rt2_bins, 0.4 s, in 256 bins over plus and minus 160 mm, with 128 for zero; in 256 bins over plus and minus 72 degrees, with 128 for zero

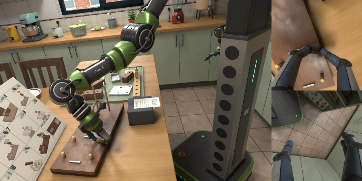R 150 -223 856, 42 -2 -91, 91 -4 42, 126, tips 0 -75 146, 12 74 147, -12 74 147. L 21 751 909, 14 -26 -96, -97 -25 -7, 16, tips 0 18 144, 12 -2 144, -12 -30 147. Base. Camera -510 947 1386, 72 -51 -47, -62 -77 -11

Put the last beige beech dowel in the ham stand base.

0 128 128 128 128 128 128 0 128 128 128 128 128 128 128 128 128 128 130 173 132 129 117 250 128 132 130 128 126 129 128 127 128 128 128 128
